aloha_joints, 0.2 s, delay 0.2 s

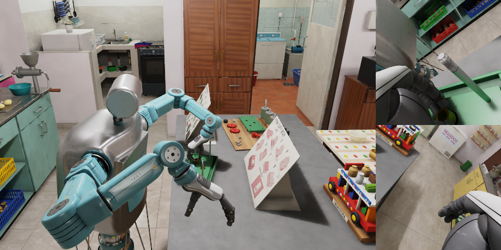R joints 128 70 -90 112 85 -84 43, 493 -330 282, 0 0 -100, 100 0 0, 96, tips 15 -12 123, 21 106 124, 4 106 125. L joints 116 76 -118 114 118 -90 -117, 329 352 53, 9 3 -100, 87 49 10, 17, tips 16 -31 124, 24 -62 125, 7 -64 125. Torso joints 264. Base. Camera 582 -984 854, -20 89 -41, 98 22 -1
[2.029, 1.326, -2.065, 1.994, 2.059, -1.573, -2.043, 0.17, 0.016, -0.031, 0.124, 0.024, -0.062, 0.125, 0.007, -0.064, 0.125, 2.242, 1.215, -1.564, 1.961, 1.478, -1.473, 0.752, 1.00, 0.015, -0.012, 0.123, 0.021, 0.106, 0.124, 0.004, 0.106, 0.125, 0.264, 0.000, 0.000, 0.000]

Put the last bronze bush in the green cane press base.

[2.019, 1.327, -2.067, 1.997, 2.049, -1.560, -2.047, 0.02, 0.016, -0.040, 0.122, 0.023, -0.059, 0.124, 0.006, -0.059, 0.123, 2.242, 1.215, -1.564, 1.962, 1.478, -1.473, 0.752, 1.00, 0.015, -0.012, 0.123, 0.021, 0.106, 0.124, 0.004, 0.106, 0.125, 0.264, 0.000, 0.000, 0.000]
